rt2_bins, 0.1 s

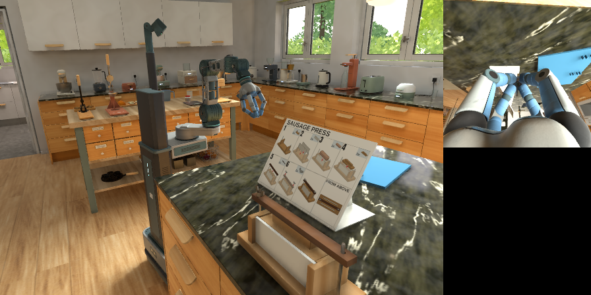R 157 -551 243, -2 -49 -87, 63 -68 37, 13, tips 0 -15 157, 16 0 157, 0 17 157, -16 0 157. Base. Camera -826 -1611 553, 55 77 -32, 80 -59 -3

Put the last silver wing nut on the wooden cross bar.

0 128 128 128 128 128 128 255 128 128 128 128 128 128 128 128 128 128 128 128 106 128 130
